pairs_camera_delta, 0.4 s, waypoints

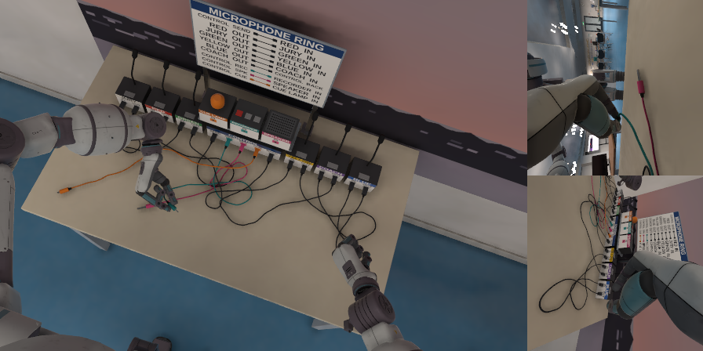R 272 210 1289, 49 -19 85, -65 -73 21, 11, tips 21 35 153, 23 80 155, 9 54 92. L -300 89 1443, 58 70 40, 59 -71 39, 0, tips 19 -45 153, 24 -71 156, 9 -56 78. Base. Camera 1477, 7 -34 -94

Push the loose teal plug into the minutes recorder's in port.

R: position x=+0 y=+0 z=+0 grip=-1 thumb thumb_x=-1 thumb_y=+0 thumb_z=+0 index index_x=+0 index_y=+0 index_z=+0 middle middle_x=+0 middle_y=+0 middle_z=+0 | L: position x=+39 y=-34 z=-6 rotation rx=+1.7 ry=-8.7 rz=-25.4 thumb thumb_x=+4 thumb_y=-19 thumb_z=-6 index index_x=+3 index_y=+20 index_z=-7 middle middle_x=+0 middle_y=+0 middle_z=+0 | base forward=+0 left=+0 turn_left=+0.0
